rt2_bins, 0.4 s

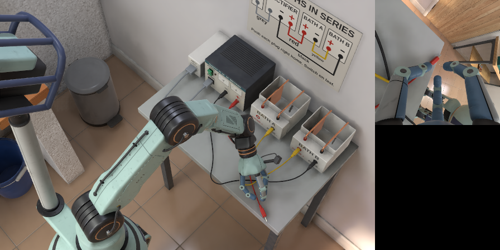R 415 -256 905, -29 -66 -69, -93 3 36, 27, tips 0 -21 146, 19 11 146, -18 11 146. Base. Camera -132 -551 2391, 33 39 -86, 71 -70 -4

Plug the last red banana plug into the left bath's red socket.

0 124 121 117 128 128 122 207 128 128 128 128 128 128 128 128 128 128 128 128
